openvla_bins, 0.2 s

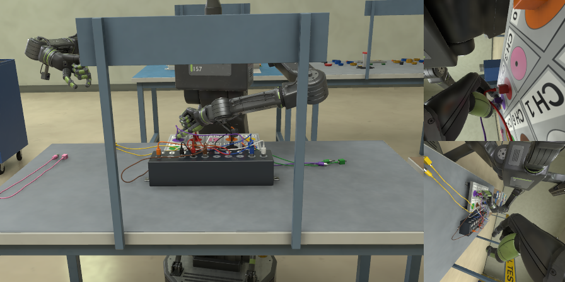R -433 -186 1446, 41 71 -57, 89 -17 42, 13, tips 15 27 124, 15 66 125, 6 43 74, -10 40 66, -22 39 59. L -113 -24 1572, -78 59 23, 6 43 -90, 3, tips 12 -33 125, 16 -57 127, 7 -45 63, -10 -43 56, -22 -42 51. Base. Camera 530, -2 -95 -31

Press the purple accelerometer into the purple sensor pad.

128 128 128 128 128 128 34 128 128 128 128 128 128 128 128 128 128 128 128 128 128 128 128 130 128 128 128 128 0 128 128 128 128 128 128 128 128 128 128 128 128 128 128 128 128 128 128
